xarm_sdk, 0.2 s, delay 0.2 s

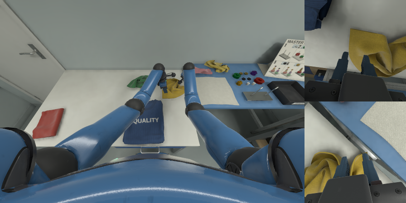R 748 -308 899, 35 -26 -90, -60 -80 0, 32. L 642 -112 900, -1 -31 -95, 100 -3 0, 31. Base. Head 0 57. Camera 100 0 1562, 54 0 -84, 0 -100 0
right.set_servo_cartesian([747.5, -307.6, 899.4, -179.9, -25.8, -36.8])
right.set_gripper_position(289)
left.set_servo_cartesian([641.5, -112.2, 900.1, -179.9, 17.8, 88.1])
left.set_gripper_position(285)
base.move(0.0, 0.0, 0.0)
head.move(0.0, 57.3)

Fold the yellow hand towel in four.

right.set_servo_cartesian([747.0, -307.7, 870.9, -179.9, -25.8, -36.8])
left.set_servo_cartesian([642.3, -112.3, 871.9, -179.9, 17.9, 88.1])
base.move(0.1, 0.1, 0.0)
head.move(0.1, 57.3)
